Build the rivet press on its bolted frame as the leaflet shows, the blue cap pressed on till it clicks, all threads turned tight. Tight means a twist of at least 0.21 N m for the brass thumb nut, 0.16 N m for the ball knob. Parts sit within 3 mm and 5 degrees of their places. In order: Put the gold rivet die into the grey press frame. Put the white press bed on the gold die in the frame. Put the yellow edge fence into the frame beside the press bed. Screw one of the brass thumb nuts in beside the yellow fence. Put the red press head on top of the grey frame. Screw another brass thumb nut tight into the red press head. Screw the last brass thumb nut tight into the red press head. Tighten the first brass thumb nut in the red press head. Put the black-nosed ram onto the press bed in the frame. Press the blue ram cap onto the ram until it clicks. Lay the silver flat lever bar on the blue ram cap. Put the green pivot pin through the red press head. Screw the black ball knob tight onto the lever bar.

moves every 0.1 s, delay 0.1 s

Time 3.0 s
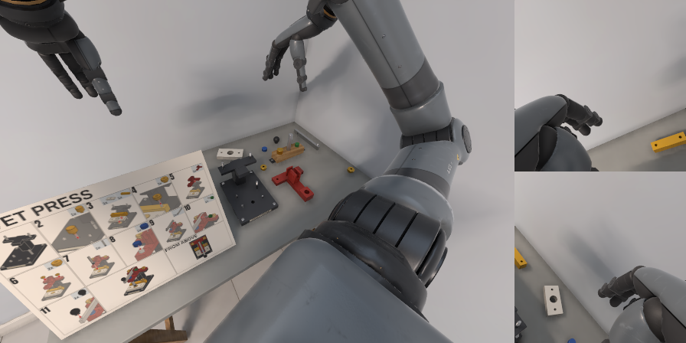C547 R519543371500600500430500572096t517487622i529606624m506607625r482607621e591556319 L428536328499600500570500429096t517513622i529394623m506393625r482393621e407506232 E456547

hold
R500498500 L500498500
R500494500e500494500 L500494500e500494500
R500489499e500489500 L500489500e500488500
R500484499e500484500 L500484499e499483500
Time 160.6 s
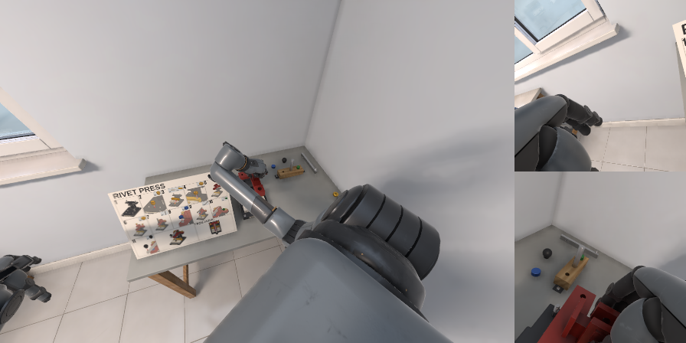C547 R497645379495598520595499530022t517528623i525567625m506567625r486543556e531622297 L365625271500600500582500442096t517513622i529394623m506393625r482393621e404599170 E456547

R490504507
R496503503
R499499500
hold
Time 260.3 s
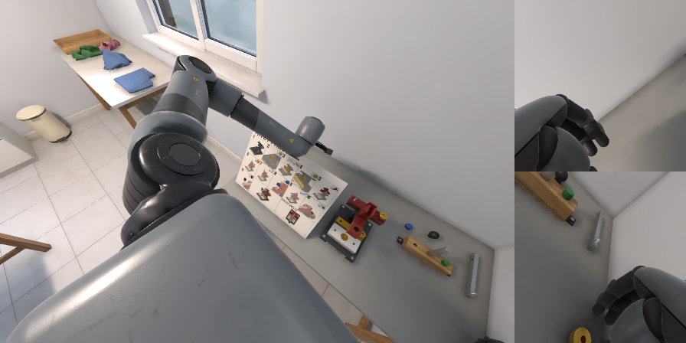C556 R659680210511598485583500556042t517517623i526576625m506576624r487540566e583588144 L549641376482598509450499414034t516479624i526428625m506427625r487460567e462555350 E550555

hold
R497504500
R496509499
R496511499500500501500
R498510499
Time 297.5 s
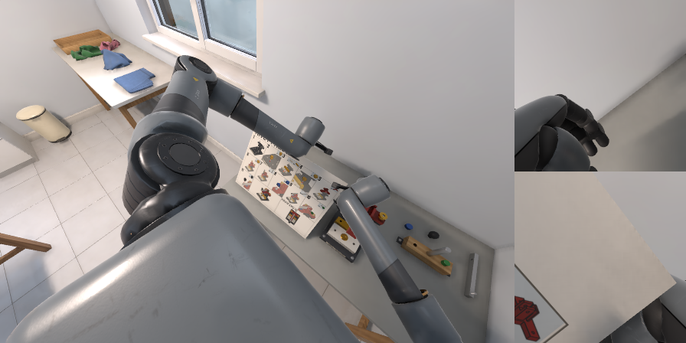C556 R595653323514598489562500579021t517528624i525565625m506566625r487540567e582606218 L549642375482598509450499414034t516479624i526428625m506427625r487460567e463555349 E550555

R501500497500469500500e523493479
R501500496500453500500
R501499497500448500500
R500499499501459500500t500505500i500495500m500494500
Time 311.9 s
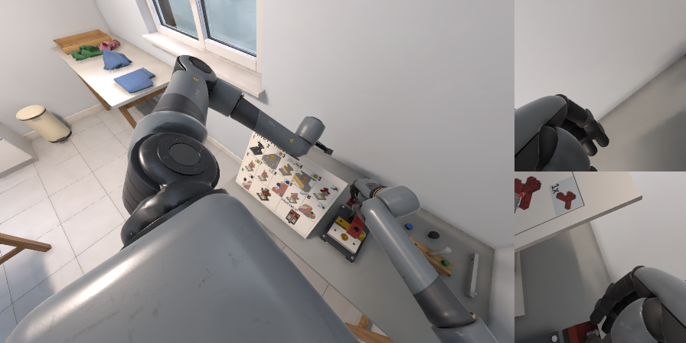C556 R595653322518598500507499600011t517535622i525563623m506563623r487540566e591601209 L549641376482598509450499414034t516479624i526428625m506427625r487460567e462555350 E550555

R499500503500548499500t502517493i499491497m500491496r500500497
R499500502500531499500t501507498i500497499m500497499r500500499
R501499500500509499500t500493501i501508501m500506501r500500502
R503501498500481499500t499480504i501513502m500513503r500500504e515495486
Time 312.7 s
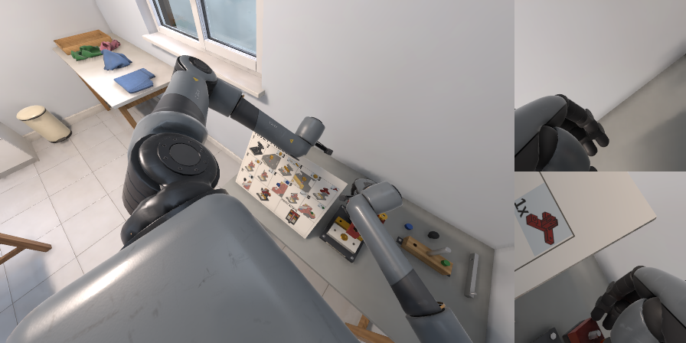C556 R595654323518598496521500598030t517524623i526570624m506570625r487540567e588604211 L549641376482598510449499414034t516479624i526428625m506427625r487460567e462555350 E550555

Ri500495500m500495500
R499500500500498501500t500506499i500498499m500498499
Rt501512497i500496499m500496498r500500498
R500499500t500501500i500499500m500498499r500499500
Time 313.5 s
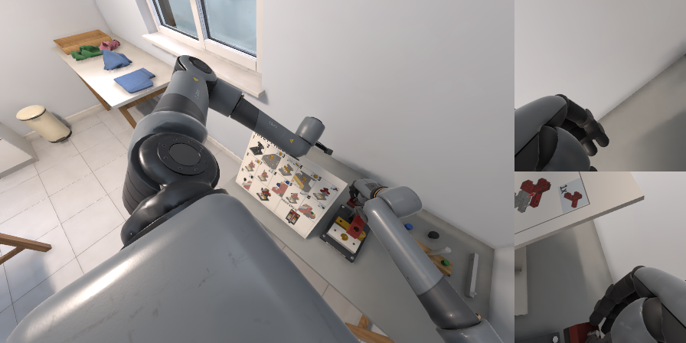C556 R595653322518598502494499600014t517533623i525563624m506563624r487540566e594599208 L549641376482598509450499414034t516479624i526428625m506427625r487460567e462555350 E550555

R500500501500532500500
R499500502500546500500
R498500503500551500500
R499500502500541499500t500495500i500505500m500505500
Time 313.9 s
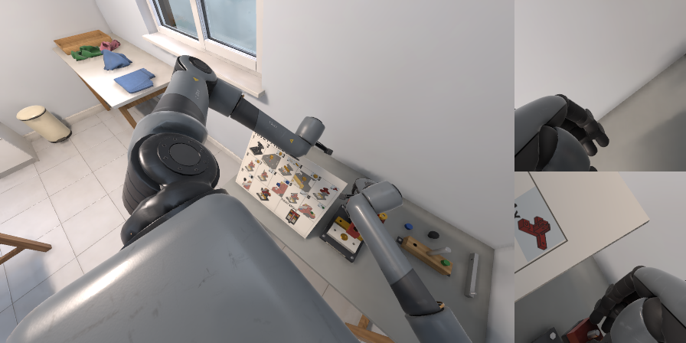C556 R595653323515599493542500591019t517529624i525565625m506564624r487540566e586605213 L549641376482598510450499414034t516479624i526428625m506427625r487460567e462555350 E550555

R499500501500521499500t500494500i501506500m500506500
R500500499500495499500
R501500498500468500500e523493479
R501500496500453500500
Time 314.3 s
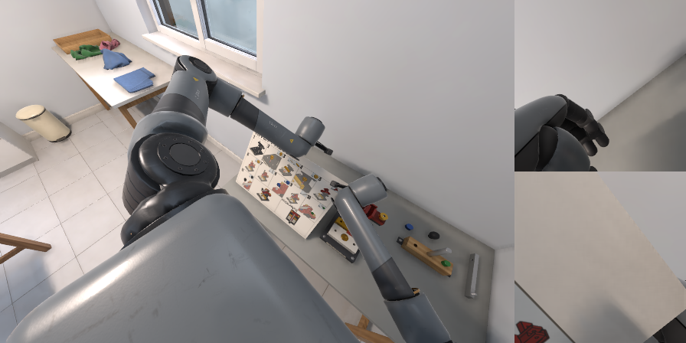C556 R595653323516598492548500588030t517524624i526570625m506570624r487540566e583606215 L549642375482598509449499414034t516479624i526428625m506427625r487460567e463555349 E550555

R501499496500448500500
R500499498501459500500t500505500i499494500m500495500
R501499500501480500500
Rm500495500
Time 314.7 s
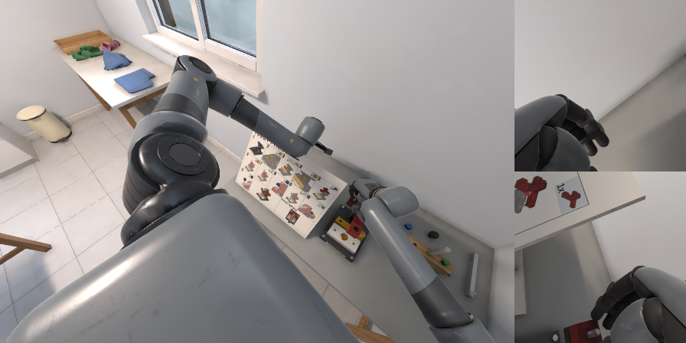C556 R595653322519598502496499600026t517526624i525568625m506568625r487540566e592600209 L549641376482598510450499414034t516479624i526428625m506427625r487460567e462555350 E550555

R499500500500500501500t500505499i500498499m500499499
R500500500500512501500t500510497i500495498m500496498r500500498
R500500501500532500500t499500500i500500499m500499500r500500501e480516510
R499500502500546500500t500497501i500501501m500500501r500500501
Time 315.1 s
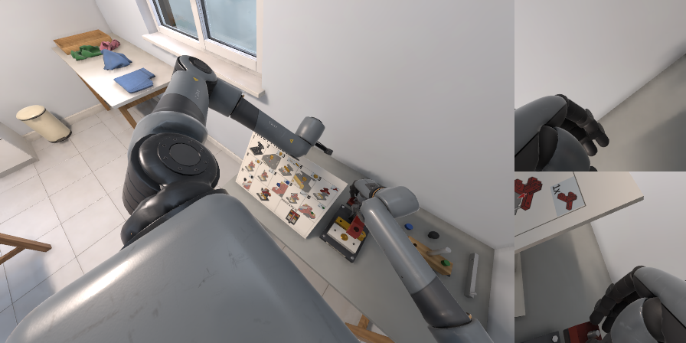C556 R595654322518598499508499600013t517534622i525562624m506564623r487540566e592601209 L549641376482598509450499414034t516479624i526428625m506427625r487460567e462555350 E550555

R499499503500551500500r500500501
R499499503500541499500t500492501i501507501m500507501
R499500501500521499500m500506500
R500500499500495499500t500495500
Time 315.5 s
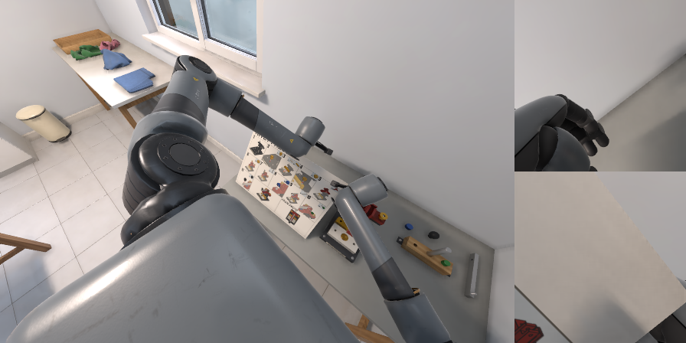C556 R595653323513599489564500577024t517527624i525567625m506567625r487540567e580607218 L549641375482598509450499414034t516479624i526428625m506427625r487460567e463555349 E550555

R501500498500468500500e522493479
R501500497500453500500
R501499497500448500500
R500499498500459500500t500505500i499494500m500495500e530478485
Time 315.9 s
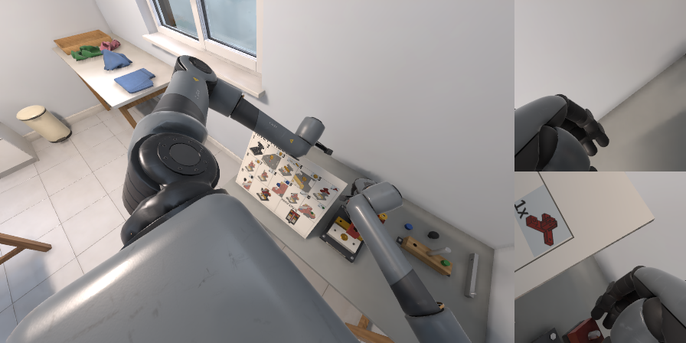C556 R595654323518598496521500598031t517524624i526571625m506570624r487540567e586605212 L549641376482598510449499414034t516479624i526428625m506427625r487460567e462555350 E550555

R500498500501480500500
hold
R500499500500500501500t500505499i500498499
R500499500500512501500t501511497i500495498m500496498r500500498
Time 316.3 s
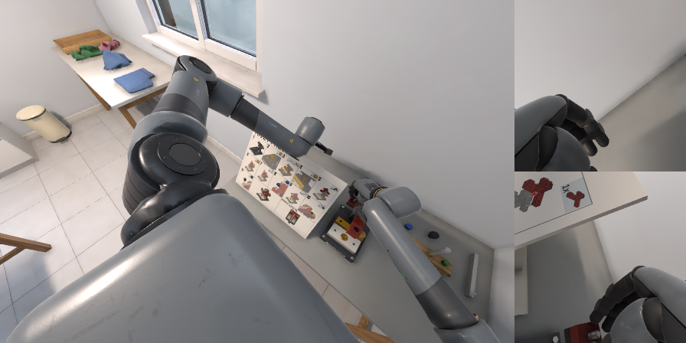C556 R595654322518598502494499600021t517528624i525565625m506566624r487540567e594599208 L549642375482598509450499414034t516479624i526428625m506427625r487460567e462555349 E550555

R500500501500532500500t500501500i500501500m500499500r500500501
R499501502500546500500t500497501i500501501r500500501
R499500503500551500500r500500501
R499499503500541499500t500491500i501506500m500506500
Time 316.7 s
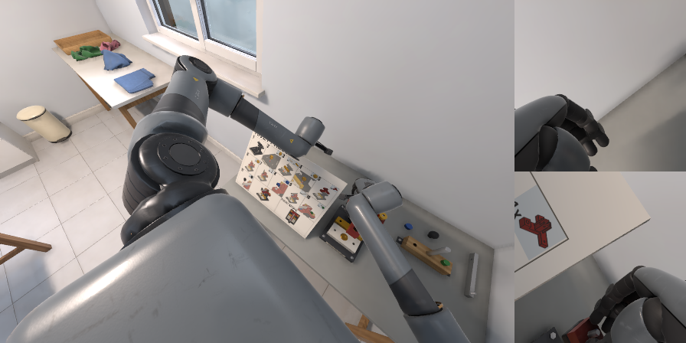C556 R595654323515599493542500591017t517531623i525565625m506564624r487540567e585605213 L549641376482598510450499414034t516479624i526428625m506427625r487460567e462555350 E550555

R499500501500521499500t500493500i501506500m500506500
R500500499500495499500e506498497
R501500497500469499500
R501500497500453500500
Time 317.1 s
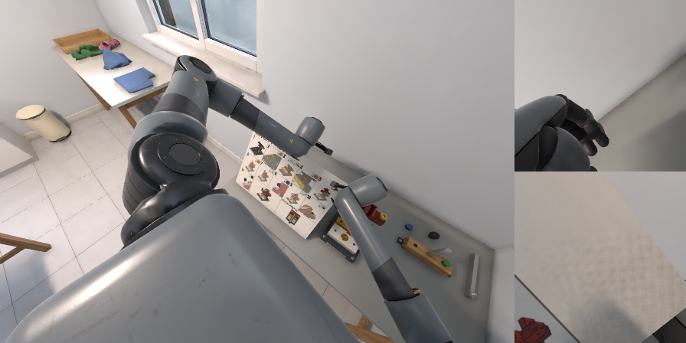C556 R595653323515598490556500583030t517523624i526570625m506570624r487540567e580607218 L549642375482598509450499414034t516479624i526428625m506427625r487460567e463555349 E550555

R501500497500447501500e537479475
R500499498501459500500t500506500i500495500m500496500
R500498500501480500500
Ri500495500m500496500
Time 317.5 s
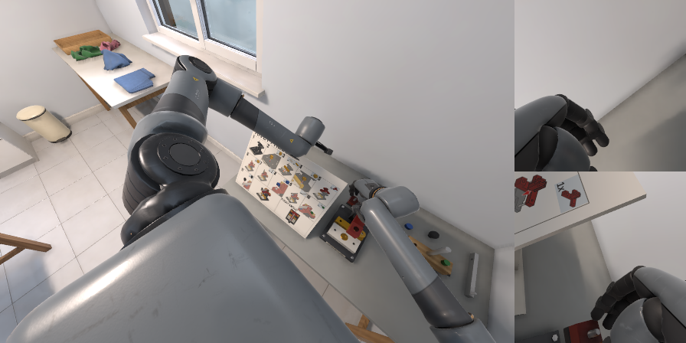C556 R595653322519598502496499600027t517525624i525568625m506569624r487540567e592600209 L549641376482598509450499414034t516479624i526428625m506427625r487460567e462555350 E550555

R500500500t500504499
R500500500500512500500t501512497i500494498m500495498r500500497
R500500501500532500500t500502500i500498500m500499500r500500499
R499500502500546500500t500506498i500496499m500497499r500500498
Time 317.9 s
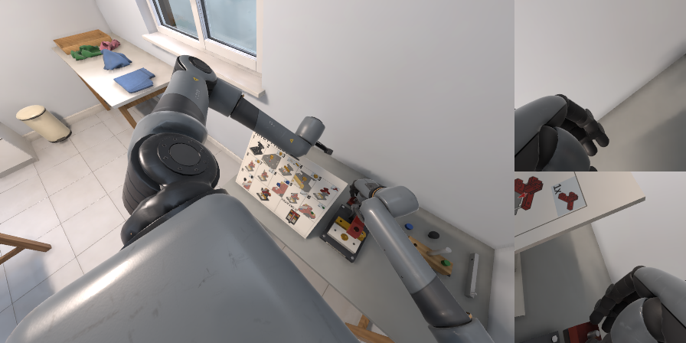C556 R595653322518598499507499600013t517534622i525562624m506564623r487540565e592601209 L549641376482598509450499414034t516479624i526428625m506427625r487460567e462555350 E550555

R499500503500552500500t499494501i500503501m500501501r500500502
R499499502500541500500t500489501i501508500m500507501e474507526
R499499501500520499500i501509501
R501500499500494499500t500492501
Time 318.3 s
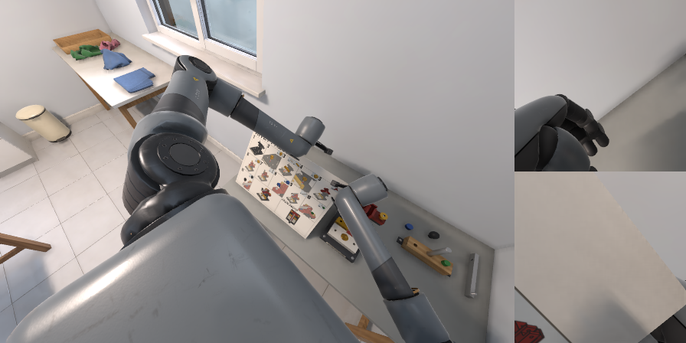C556 R595653323513599489564500576022t517528623i525566624m506567624r487540567e579608218 L549641375482598509450499414034t516479624i526428625m506427625r487460567e463555349 E550555

R501501497500469500500
R501500496500453500500e532488472
R500499497500448500500e538478475
R500499498501459500500t500506500i500498500m500495500
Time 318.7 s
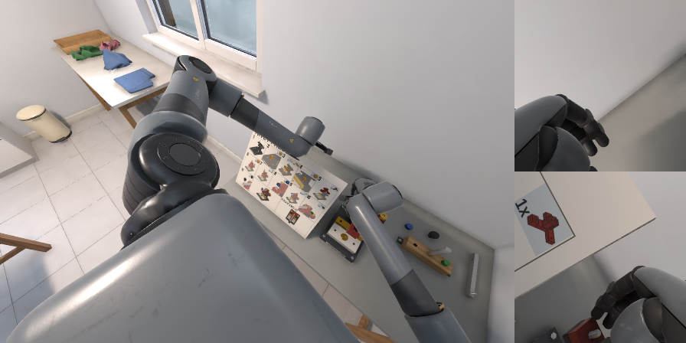C556 R595653322518598496521500598031t517523624i526571625m506571625r487540567e586605212 L549641376482598509449499414034t516479624i526428625m506427625r487460567e462555350 E550555

R501499500501480501500
R499499501m500495500
R500499500500500500500t501508498i499494499m500496499r500500499
R499499500500512500500t500501500i500497500m500498500
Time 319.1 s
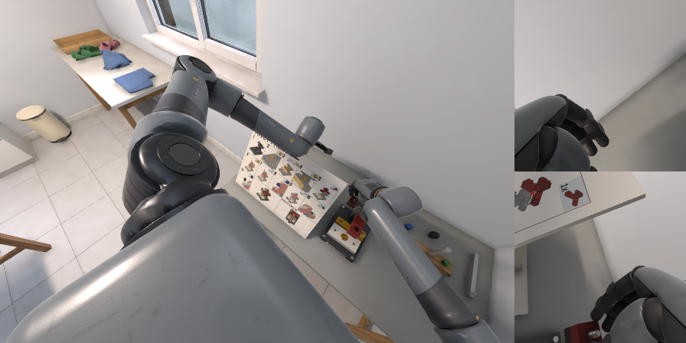C556 R595653322518598502494499600022t517529624i526569625m506566625r487540567e593599208 L549641375482598509450499414034t516479624i526428625m506427625r487460567e462555350 E550555

R499500501500532500500t500505499i500496499m500497499
R499501502500546500500t501512496i500494498m500493497r500500497
R500500503500551500500t500498500i500499500m500501500r500500501
R499499503500541499500t499488501i501507501m500509501r500500501
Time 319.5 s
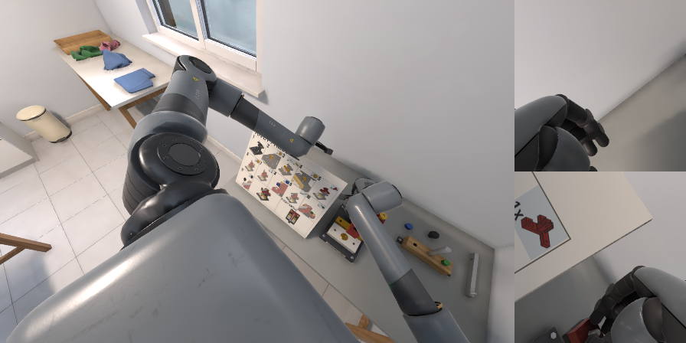C556 R595653323515599493542500591008t518537621i525562623m506560623r487540565e585606213 L549641376482598510450499414034t516479624i526428625m506427625r487460567e462555350 E550555

R499499501500521499500t499484502m500511502
R501500499500495499500t499490501
R501500497500469500500m500502500e523493479
R501500497500453500500
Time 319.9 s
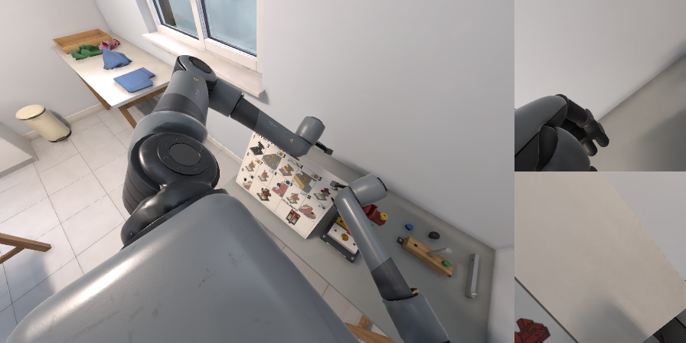C556 R595653323515598490556500583032t517523623i526571625m506571625r487540567e579608218 L549641375482598509449499414034t516479624i526428625m506427625r487460567e463555349 E550555

R501499497500448500500t500501500
R500499498501459500500t500506500i499494500m500495500
R500499500501480500500t500505500
Rt500505500m500495500
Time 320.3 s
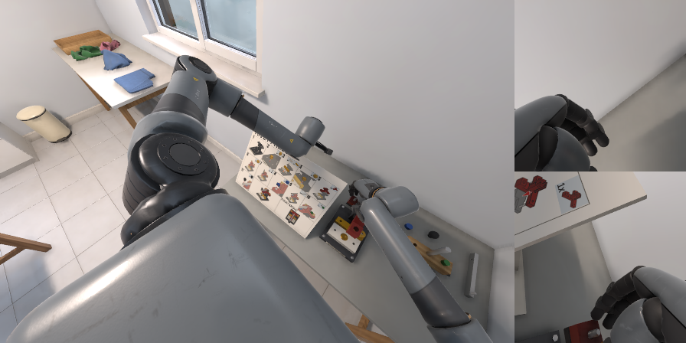C556 R595654322519598502496499600027t516525623i525568625m506569625r487540567e591601209 L549641376482598510449499414034t516479624i526428625m506427625r487460567e462555350 E550555

Ri500497499m500499499
R500499500500500501500t501512497i499493498m500494498r500500498
Rt501500500i500499500m500499500r500500501
Rt501507498i500496499m500496499r500500499
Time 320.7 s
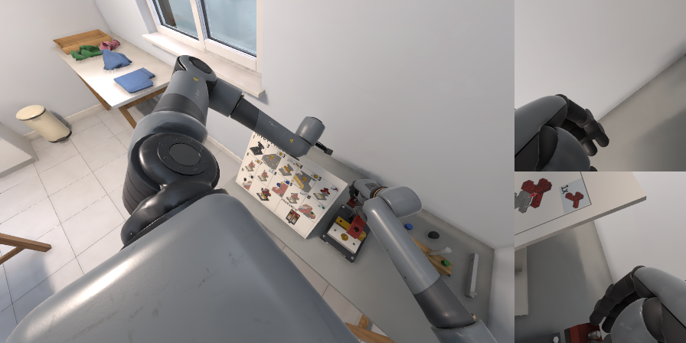C556 R595653322518598502494499600014t517533622i525561624m506564623r487540566e593600208 L549641376482598509450499414034t516479624i526428625m506427625r487460567e463555350 E550555

R500500500500512500500t500495501i500504501m500502501r500500501
R500500501500532500500t499497501
R499500502500546500500e469519520
R498500503500551499500
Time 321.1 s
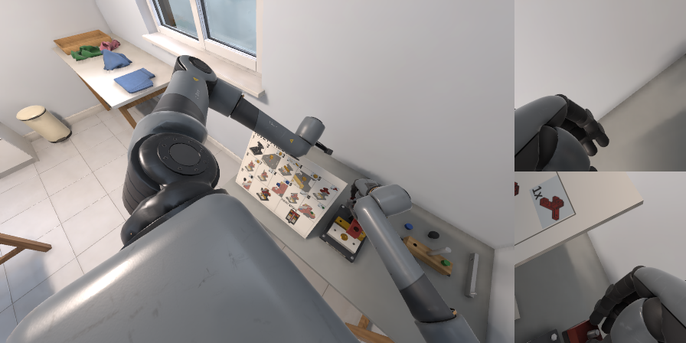C556 R595653322517599496525500597018t517530623i525564625m506564624r487540566e588604210 L549641376482598509450499414034t516479624i526428625m506427625r487460567e462555350 E550555

R499500502500541499500t500493500i501506500m500506500
R499500501500521499500
R500500500500495499500e510496497
R501500498500468500500
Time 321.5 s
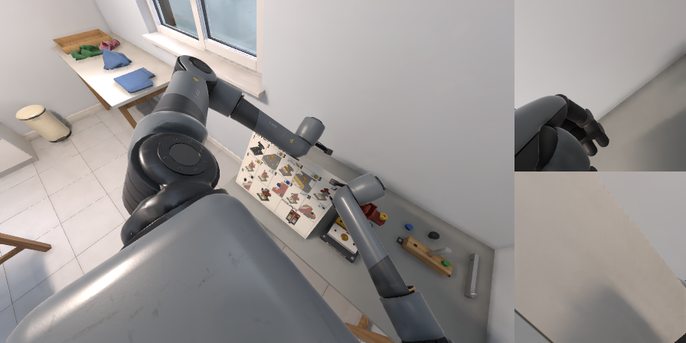C556 R595654323513598489564500576029t517524623i526569625m506570624r487540567e578608219 L549642375482598509450499414034t516479624i526428625m506427625r487460567e463555349 E550555

R501500496500453500500e535485471
R500499496500448500500
R501498498500459500500t500505500m500496500
R500499500501480501500
